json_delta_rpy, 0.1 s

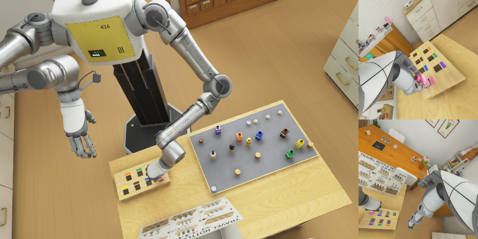R 562 11 548, 0 0 -100, 100 0 0, 104, tips 9 -10 133, 25 112 135, 7 113 135, -11 113 131. L 554 133 91, 0 0 -100, -29 96 0, 11, tips 15 -31 134, 16 -68 135, 7 -48 68, -11 -47 60. Base. Camera 951 365 1253, -51 -9 -86, 5 99 -13

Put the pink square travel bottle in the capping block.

{"left": {"position": {"x": 0.4, "y": -0.6, "z": -1.7}, "grip": 0.00}}
